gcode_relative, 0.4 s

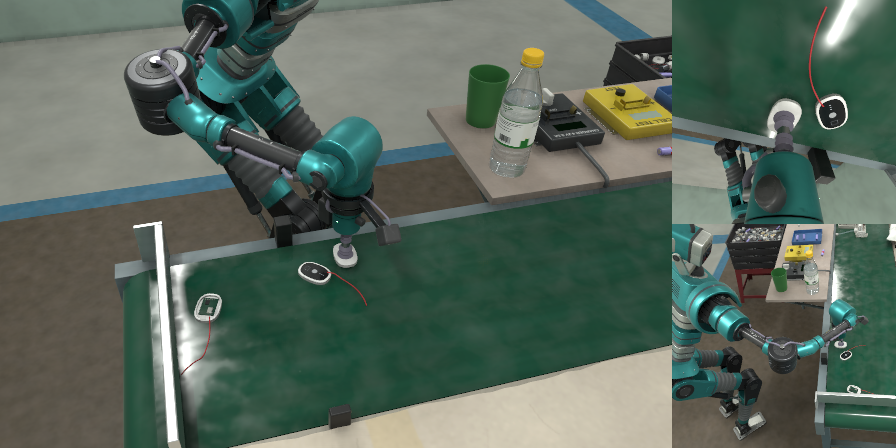R 425 -453 9, -1 0 -100, -21 -98 1, 0. Camera 735 -1025 632, -37 66 -65, 86 50 1

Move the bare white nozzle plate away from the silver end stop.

G91 G1 X-0.7 Y-0.7 Z7.6
